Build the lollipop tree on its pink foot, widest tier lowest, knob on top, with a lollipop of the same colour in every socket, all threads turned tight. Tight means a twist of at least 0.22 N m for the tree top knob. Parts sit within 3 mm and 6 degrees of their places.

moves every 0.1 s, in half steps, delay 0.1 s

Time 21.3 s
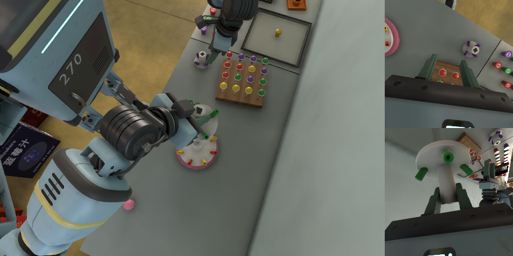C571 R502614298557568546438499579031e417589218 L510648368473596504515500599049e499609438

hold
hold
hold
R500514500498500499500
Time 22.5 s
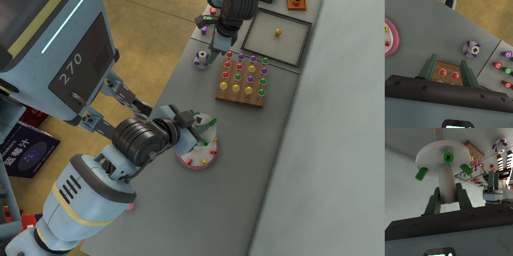C571 R501630298558568545438501578031e416596218 L510648369473596504515500599049e499609438

R501582498
R501592498
R501588498
R501576498
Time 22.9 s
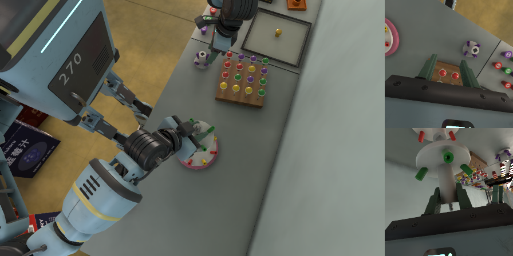C571 R501650298558568545438501578031e415605219 L510648368473596504515500599049e499609438

R501564498
R501544498e501516503
R501532498 L500500500
R501514498
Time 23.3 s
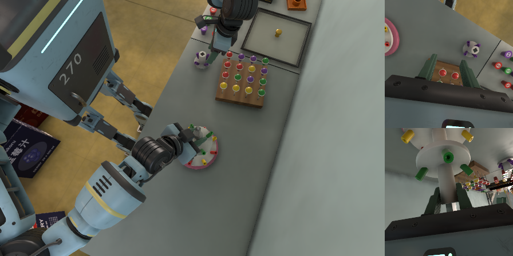C571 R501658298558568545438500578031e415610220 L510648368473596504515500599049e499609438

hold
hold
R500500500500500500500
hold
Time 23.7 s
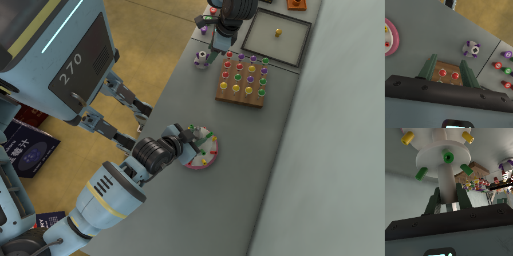C571 R501658298558568546438500578031e414610220 L510648368473596504515500599049e499609438

hold
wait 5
R500500500500500500519 L499504504
L499522523e492490526
L498544547500500500503e481490547
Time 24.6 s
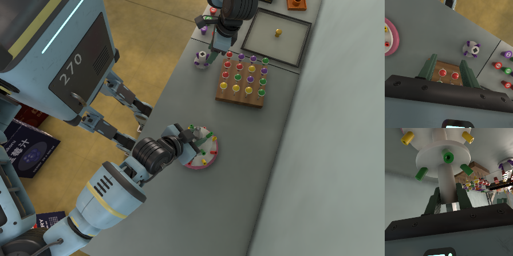C571 R501658298558568546438500578043e414611220 L510649369473596504515500599049e499608440

L496560564e471502560
L495568573
L494572578
R497496498 L497568574
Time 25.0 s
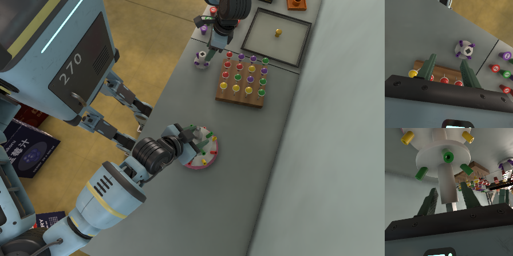C571 R501659298558568546438500578050e414610220 L509662383473596504515500599052e491610453

R483478486498500499500 L496560564
R466458471497500501500 L497548553
R451448454497500505500 L497526529
R443452441493500510500
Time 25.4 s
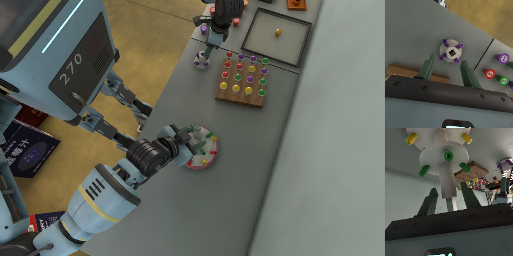C571 R495651292557569544438501578050e407605215 L509674396472596504515500599052e485611460

R442472428485500519500
R446494419480500527500
R446506414477500531500
R444508413477500531500e464468489
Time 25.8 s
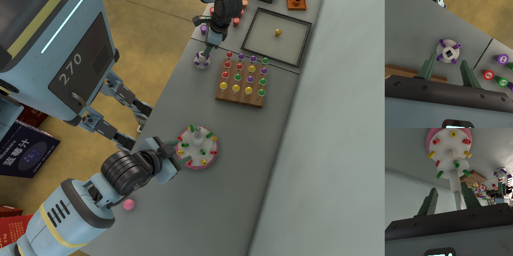C571 R485648278547581536438501578050e397597211 L509674396473596504515500599052e485611460

R443508412477500531500e468472491 L500500500
R444506411477500531500e471478493
R444506413477500531500e474482495
R444504413477500531500
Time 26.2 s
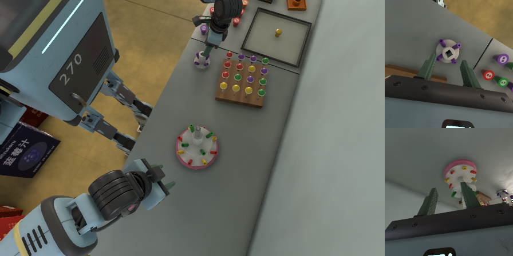C571 R472649257526595519438501578050e390592209 L509674396473596504515500599052e486611460

R444504411477500531500
R444504413477500531500
R452502423480500527500
R463500440484500521500
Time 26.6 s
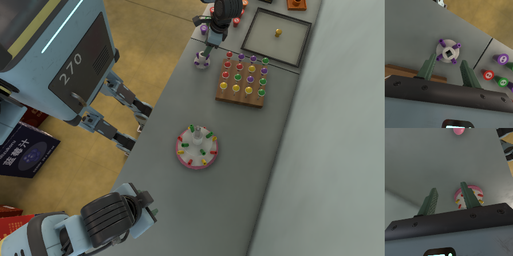C571 R461650241507600506438500578050e386590208 L509674396473596504515500599052e485611460

R478500464490500512500
hold
hold
hold
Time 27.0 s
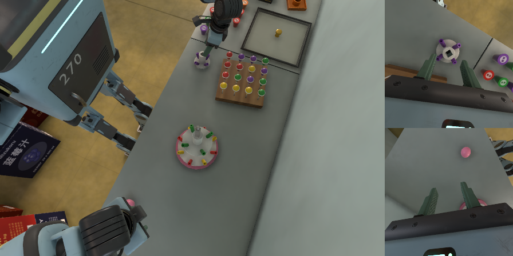C571 R458650235500600500437500578050e385590208 L509674396473596504515500599052e485611460

L493532500
L484564502
L480570501
L484554502
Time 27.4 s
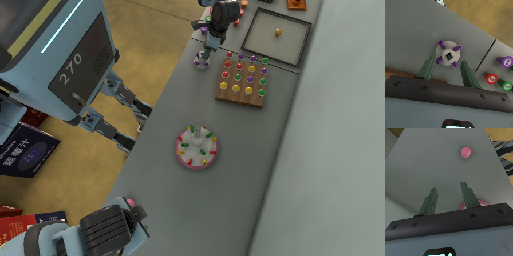C571 R458650235500600499437500578050e385590208 L506685396472596504515500599052e485614460

L491532503
hold
L500500500
L500500500500500500469
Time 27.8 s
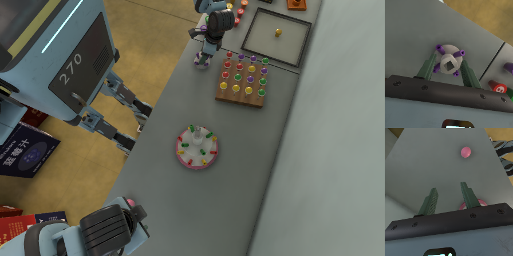C571 R458650235500600499437500578050e385590208 L505689397473596504515500599052e484616460

hold
hold
hold
L501494498
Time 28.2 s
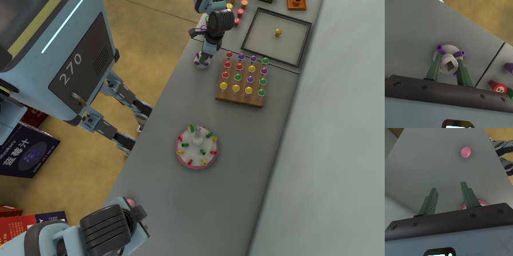C571 R458650235500600499437500578050e385590208 L505689397473596504515500599031e484616460

L501466491500498500500
L500436481500496500500
L497424457500494500500e520480484
L494426432500490500500e533488464
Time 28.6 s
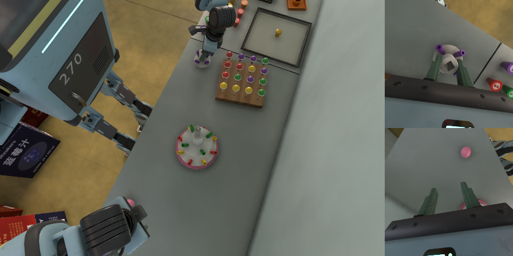C571 R458650235500600499437500578050e385590208 L505678392473596503512500599031e486613459

L494428417500488500500e537494450
L495430416501486503500e539498444
L495430416500486500500e538494439
L494434417500488500500e537492436
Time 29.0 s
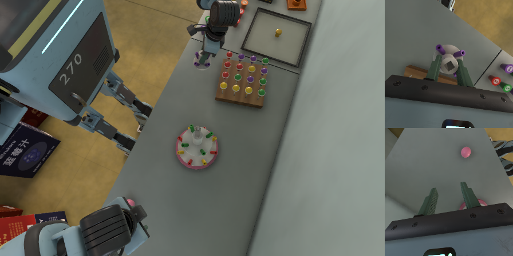C571 R458650234500600499437500578050e385590208 L504665377472596501504500600031e494612447

L495430416500488500500
L493432416499488502500
L494432417500488500500
L494430417500486500500
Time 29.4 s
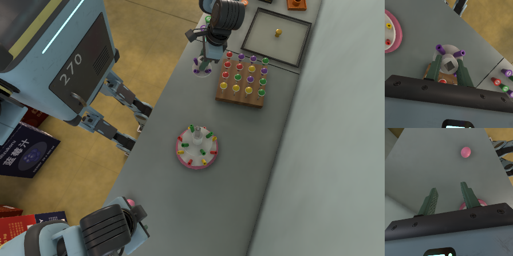C571 R458650235500600499437500578050e385590208 L503650359472596498495500600031e502609432

L495432416500486500500e524468423
L495432416500488500500e522446426
L495432416500488500500e516442424
L494432415500486500500e510452423
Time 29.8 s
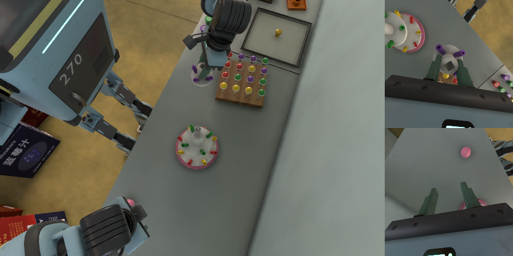C571 R458650235500600499437500578050e385590208 L502633339473596496484499599031e506599415

L495436413498486499500
L494442410498486499500
L495446406500486500500
L494456403500484500500
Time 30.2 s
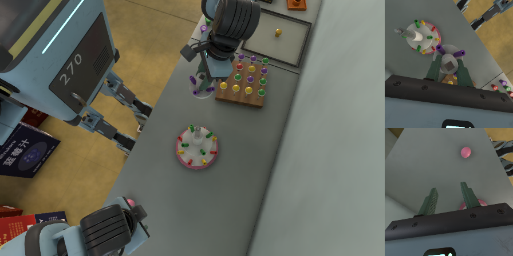C571 R458650235500600499437500578050e385590208 L500622322473596493475500597031e506591396

L493466397498484499500
L493478397498484499500
L494500415498486499500
L497516438498490499500
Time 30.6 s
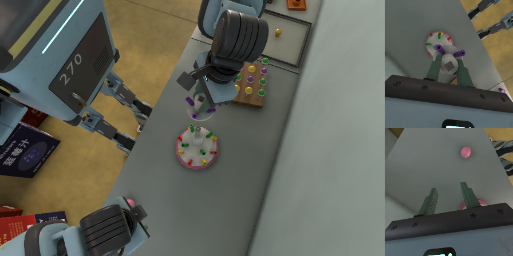C571 R458650234500600499437500578050e385590208 L499616299474596490463500593031e501586377

L501516469
L501506491
hold
R500500500 L500500500
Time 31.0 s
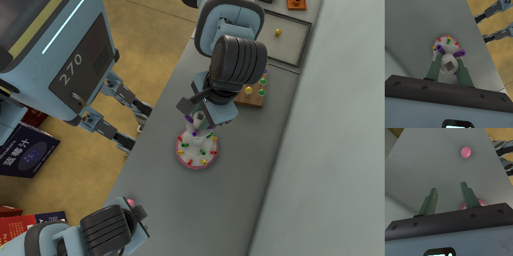C571 R458650235500600499437500578050e385590208 L499618295475596489461500592031e500587374

hold
L500502500
L497514501
L493526500e502508504
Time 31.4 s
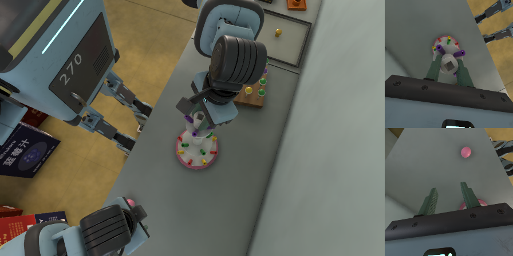C571 R458650234500600499437500578050e385590208 L499619295475596489461500592031e500587374

L493532500
L498530499501500498500
L500528500
L500524500
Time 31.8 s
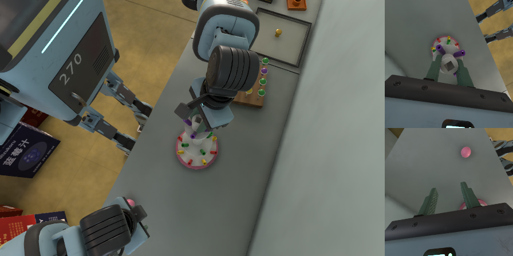C571 R458650235500600499437500578050e385590208 L498625294475596490461500592031e500590375

L500532500
L500544500
L500552500
L500552500
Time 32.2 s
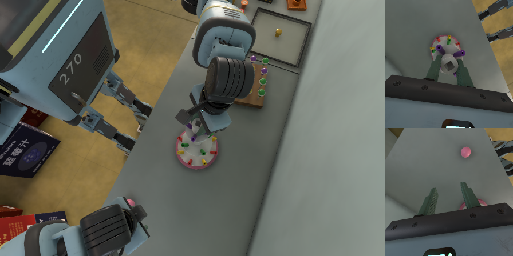C571 R458650235500600499437500578050e385590208 L498634295475596490461500592031e500595375

L498542499
L498530499
L498514499
hold
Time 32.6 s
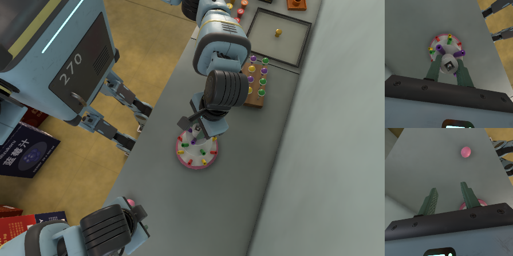C571 R458650235500600499437500578050e385590208 L498641295475596489461500592031e500599376

hold
L500500500
hold
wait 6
L500500500500500500517
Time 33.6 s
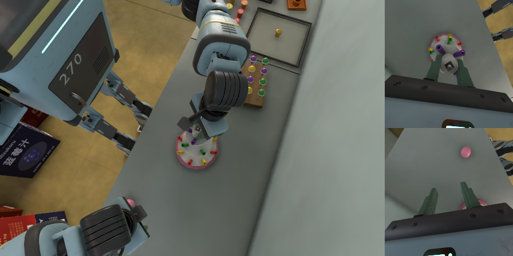C571 R458650235500600499437500578050e385590208 L498641295475596489461500592031e500599376

hold
hold
hold
L502494501
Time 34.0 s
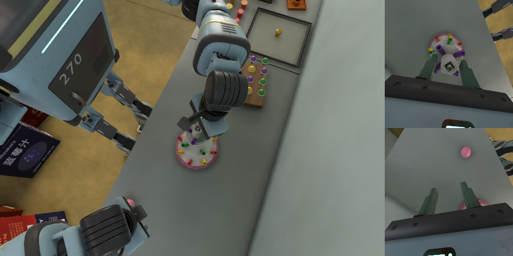C571 R458650235500600499437500578050e385590208 L498640295475596489461500592048e500599376

L508468503
L516444508
L527438520502500497500
L536456536504498493497
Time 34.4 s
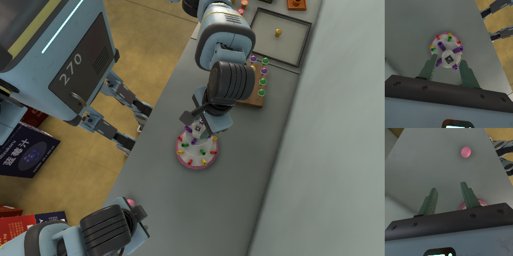C571 R458650234500600499437500578050e385590208 L501631297476597490461500592048e501594377

L543500555505498489500
L547542567507498486500
L547560571508498484500e519518563
L547560571508498484500e516516563
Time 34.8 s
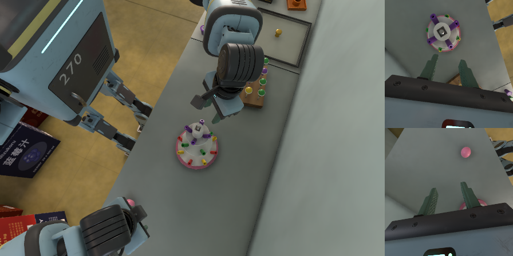C571 R458650235500600499437500578050e385590208 L512638312488599495459500591045e504595388

L547560571508498484500e511518560
L547560571508498484497e508520558
L548558570507498483500e505518558
L547562571508498484500e503520557
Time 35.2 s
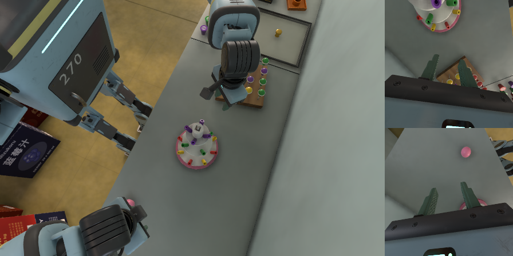C571 R458650235500600499437500578050e385590208 L521649325498600500458500591042e506599401

L547558571508498484500e501518553
L545558570508498484497e499518552
L547558571507496483500e496516550
L546558568507496483500e495516547
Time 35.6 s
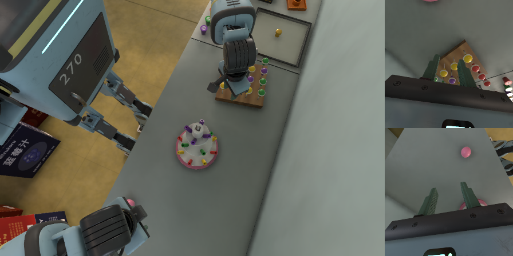C571 R458650235500600499437500578050e385590208 L532663342512599506455500589039e506603412

L540548560507498486500
L529540547507500490500
L518516524
hold
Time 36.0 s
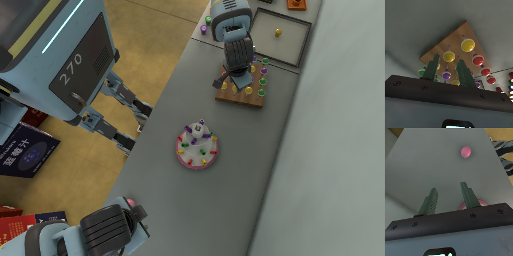C571 R458650235500600499437500578050e385590208 L537670350518598509455500589039e505605418

L500502500
hold
hold
L500502500
L503518499
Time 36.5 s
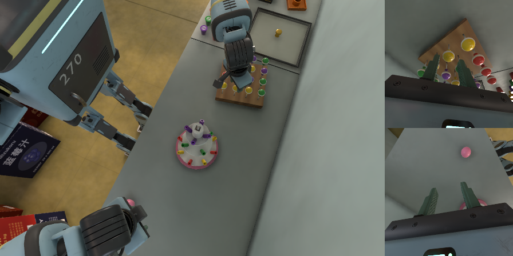C571 R458650235500600499437500578050e385590208 L537670350518598509455500589039e505606418

L506536502499498497500
L508542503
L506536502
L504522501
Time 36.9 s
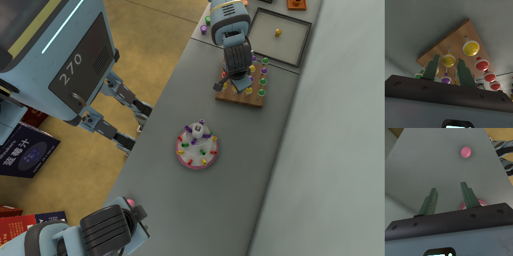C571 R458650235500600499437500578050e385590208 L539678351519598509454500589039e504609417

hold
hold
L499500502500500500481
hold
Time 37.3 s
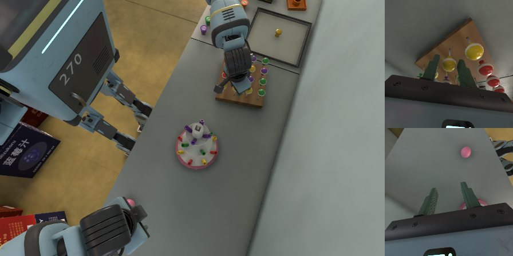C571 R458650235500600499437500578050e385590208 L539679351519598509454500589037e504610417

L500500500
hold
L500494500
L500466500500500500494
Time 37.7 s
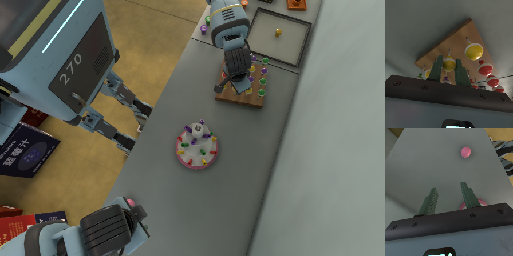C571 R458650235500600499437500578050e385590208 L539678351519598509454500589025e504610417

L498436496499502502500e507466504
L494430477495506508500e507464493
L491444456492510516500
L487472436487514523500
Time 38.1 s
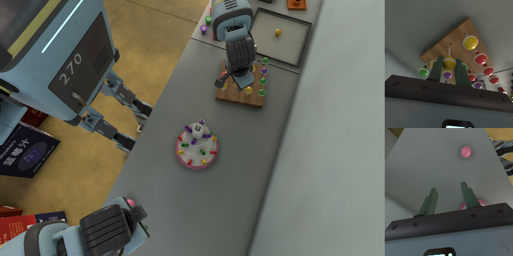C571 R458650235500600499437500578050e385590208 L538667348515599506457501590025e505604416

L484492425485516526500
L484504422484518528500
L482504421481518528500
L482504421481518528500
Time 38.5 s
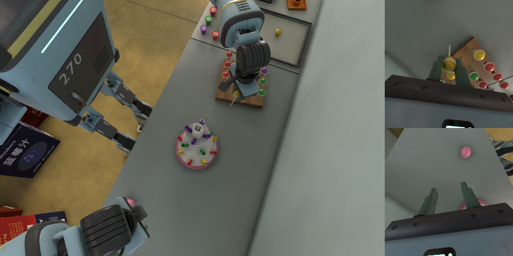C571 R458650235500600499437500578050e385590208 L534665330493599493470504595025e505607403

L485504421482518527500
L485504421484518528500
L484504425484516528500
L481510437486512522500
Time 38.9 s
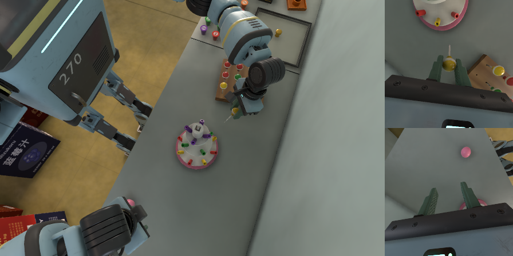C571 R458650235500600499437500578050e385590208 L531666315473595484480510597025e501609384

L480518454490510515500
L488514475
R500500500
hold
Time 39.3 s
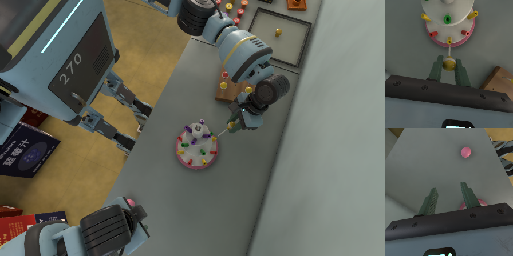C571 R458650234500600499437500578050e385590208 L528668307463591481484514598025e497610375

hold
hold
hold
L495506497499500504500
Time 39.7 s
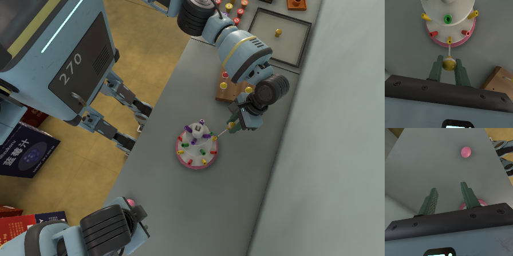C571 R458650234500600499437500578050e385590208 L528668307463591481484514598025e497610375

L490514493498502506500
L486518493498502506500
L487520494
L484524495
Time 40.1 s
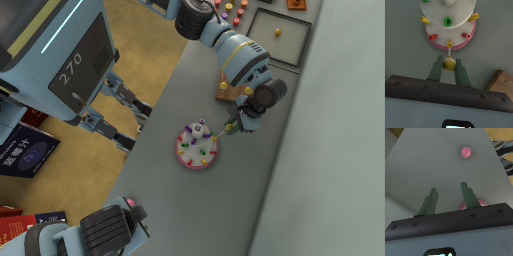C571 R458650234500600499437500578050e385590208 L526672305459589480485515598025e495612372

L483526493
L489516495
L497504498500500500522
hold
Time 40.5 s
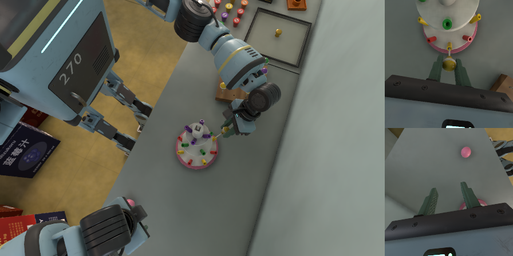C571 R458650235500600499437500578050e385590208 L523675305460589480485515598030e495614372

L498502499
hold
L502496501
L512474508501500498500
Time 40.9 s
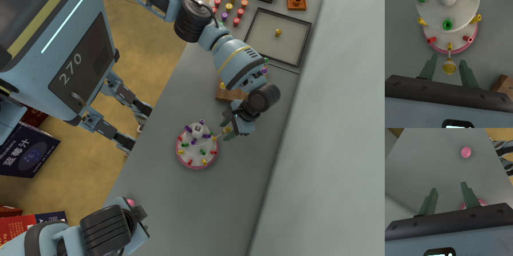C571 R458650234500600499437500578050e385590208 L523675305459589480485515598047e495614372

L523452520501498498500e523472527
L522454539503494495500
L510470557507492490500
L504480570508490488497
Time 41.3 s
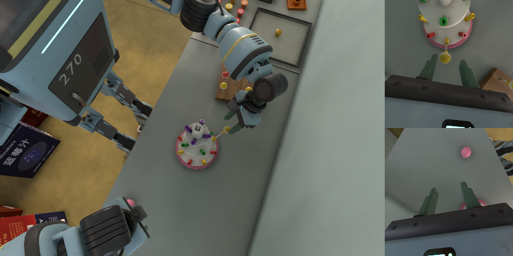C571 R458650234500600499437500578050e385590208 L527666314466592482481512597047e501611384

L503484583512486486500
L503490593513484484500
L502496599514484483500
L502502599514486483497e504486600
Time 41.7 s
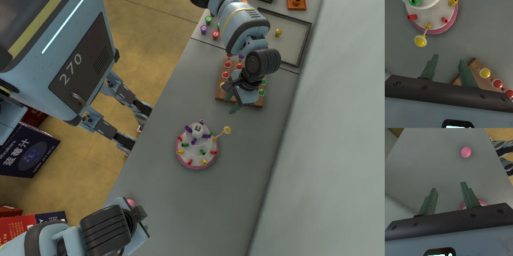C571 R458650234500600499437500578050e385590208 L528664331478597486472507596044e505610408

L502506599514486483500
L503508598511484483500
L503514598511484483500
L503516593513486484500
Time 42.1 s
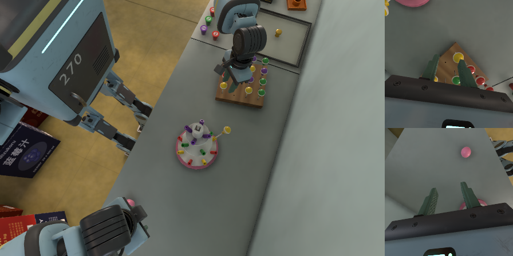C571 R458650234500600500437500578050e385590208 L528666353492599493461503592041e503608428

L502516580512488486500
L504512560509490489497
L502506530
hold
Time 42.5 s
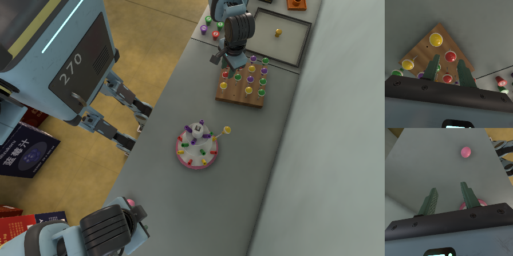C571 R458650235500600499437500578050e385590208 L529669366500600499455501589038e500607437

hold
hold
L500500500
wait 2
L500522500e499502497
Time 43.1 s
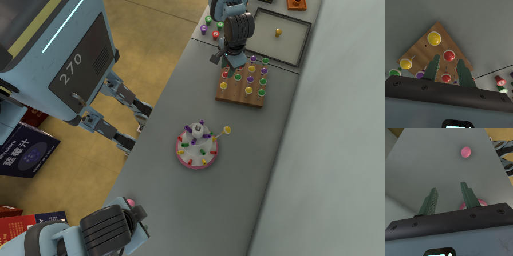C571 R458650234500600499437500578050e385590208 L529669365500600499455500589038e500607437

L500544500501500498500e499512494
L500552500e499518494
L499544502
L500522500
